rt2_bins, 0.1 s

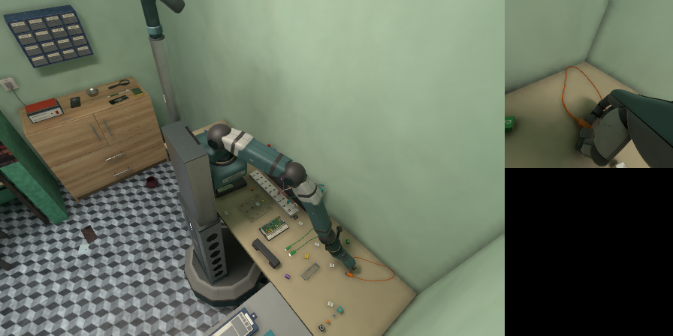R 391 -585 -3, 27 4 -96, 12 -99 0, 4, tips 19 32 107, 18 58 108, 6 45 63. Base. Camera -306 -786 1249, 38 57 -73, 84 -55 1

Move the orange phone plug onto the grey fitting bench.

0 129 128 128 128 128 128 235 128 128 128 128 128 128 128 128 128 128 128 128
